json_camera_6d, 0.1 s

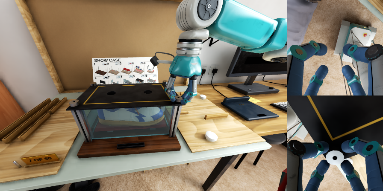R 113 5 311, -1 88 47, 92 -19 36, 28, tips 0 -21 122, 21 0 123, 0 21 123, -21 0 123. L -435 44 -2, 0 87 49, 1 -49 87, 34, tips 0 24 123, 24 0 123, 0 -24 123, -23 0 123. Base. Head -32 29. Camera 351, 0 -88 -48
{"right": {"position": [0.113, 0.005, 0.311], "rotation": [-0.403, -0.437, 0.804, 0.915, -0.186, 0.358], "gripper": 0.028, "thumb": [0.000, -0.021, 0.122], "index": [0.021, 0.000, 0.123], "middle": [0.000, 0.021, 0.123], "ring": [-0.021, 0.000, 0.123]}, "left": {"position": [-0.435, 0.044, -0.002], "rotation": [-1.000, -0.005, 0.004, 0.006, -0.487, 0.873], "gripper": 0.034, "thumb": [0.000, 0.024, 0.123], "index": [0.024, 0.000, 0.123], "middle": [0.000, -0.024, 0.123], "ring": [-0.023, 0.000, 0.123]}, "base": [0.000, 0.000, 0.000], "head": [-0.559, 0.501]}

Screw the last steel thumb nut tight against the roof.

{"right": {"position": [0.113, 0.007, 0.312], "rotation": [-0.560, -0.394, 0.728, 0.828, -0.261, 0.496], "gripper": 0.031, "thumb": [0.000, -0.022, 0.122], "index": [0.022, 0.000, 0.122], "middle": [0.000, 0.023, 0.122], "ring": [-0.023, 0.000, 0.123]}, "left": {"position": [-0.435, 0.044, -0.001], "rotation": [-1.000, -0.005, 0.004, 0.006, -0.488, 0.873], "gripper": 0.034, "thumb": [0.000, 0.024, 0.123], "index": [0.023, 0.000, 0.123], "middle": [0.000, -0.024, 0.124], "ring": [-0.024, 0.000, 0.124]}, "base": [0.000, 0.000, 0.000], "head": [-0.557, 0.501]}
